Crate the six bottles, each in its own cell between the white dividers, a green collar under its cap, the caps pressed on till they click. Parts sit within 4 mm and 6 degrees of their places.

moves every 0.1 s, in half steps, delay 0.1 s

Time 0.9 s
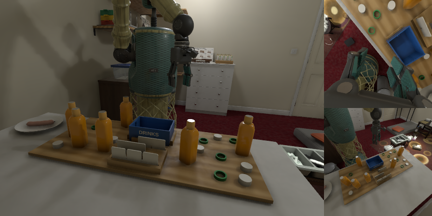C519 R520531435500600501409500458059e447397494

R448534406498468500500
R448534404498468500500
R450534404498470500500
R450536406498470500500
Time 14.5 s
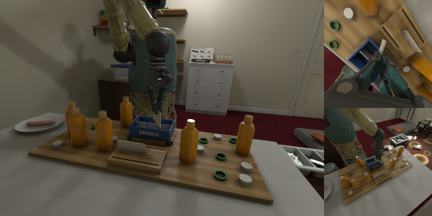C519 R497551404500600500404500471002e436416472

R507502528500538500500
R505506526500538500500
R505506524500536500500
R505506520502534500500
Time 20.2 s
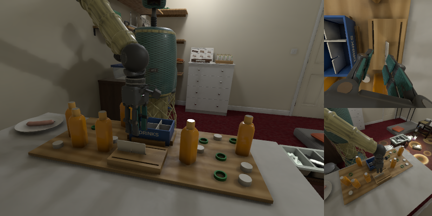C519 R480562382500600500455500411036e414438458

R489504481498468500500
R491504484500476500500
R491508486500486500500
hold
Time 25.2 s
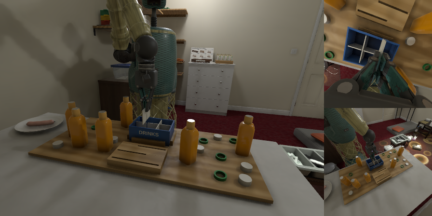C519 R486553416500600500402500520002e439407481

hold
hold
hold
R502506502
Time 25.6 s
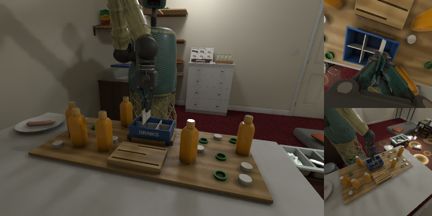C519 R486554416500600500402500522002e440406482

R502512504
R502518502
R500520500
R500524500
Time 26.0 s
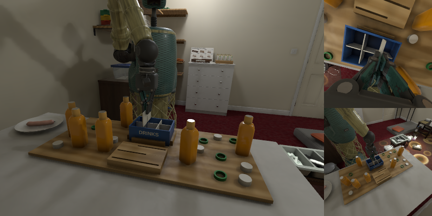C519 R486557417500600500402500522002e441407481

R500526502
R502528502
R502530500
R500532500
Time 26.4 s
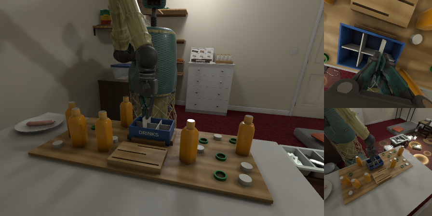C519 R487562417500600500402500522002e443410478

R500534500
R500534500
R500530500
R500520500
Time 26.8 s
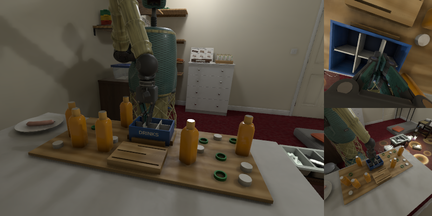C519 R486570417500600500402500522002e445414475

R500510500500500500514
hold
hold
hold
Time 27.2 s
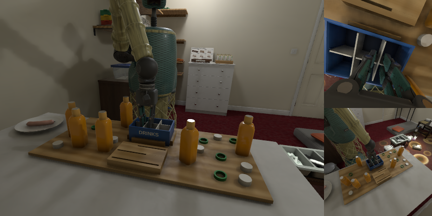C519 R486572417500600500402500522020e447416473

hold
hold
hold
R500480500
R500456502e481476519
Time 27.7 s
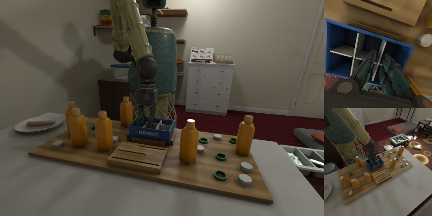C519 R486572417500600500402500522020e446416473

R496430506e470460533
R487416511500500500532e464450544
R477410521e457442554
R466416533e451442558
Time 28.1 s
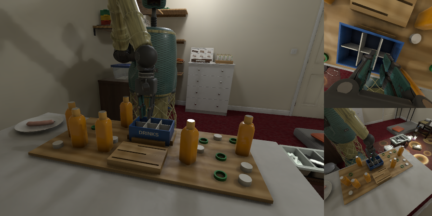C519 R485559418500600500402500522025e441408480

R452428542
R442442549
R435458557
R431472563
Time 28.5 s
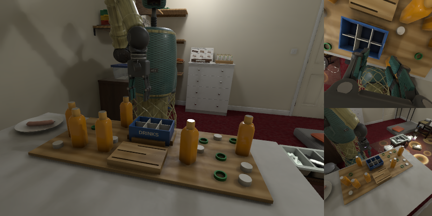C519 R476543426500600499402500521052e430396493

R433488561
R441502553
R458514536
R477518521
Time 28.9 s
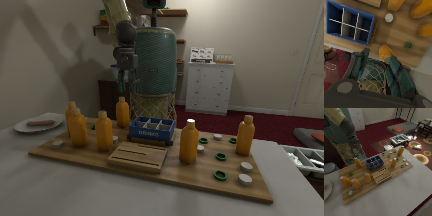C519 R461540440501600500402501521052e420389504

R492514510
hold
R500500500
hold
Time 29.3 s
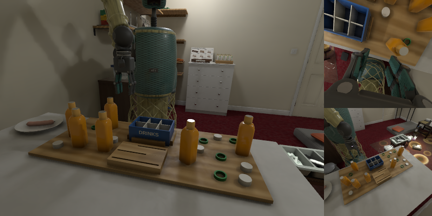C519 R459542442500600500402500522052e420389504

R498500498
R482496491e478502499
R461494482e462504500
R439494473e450506500
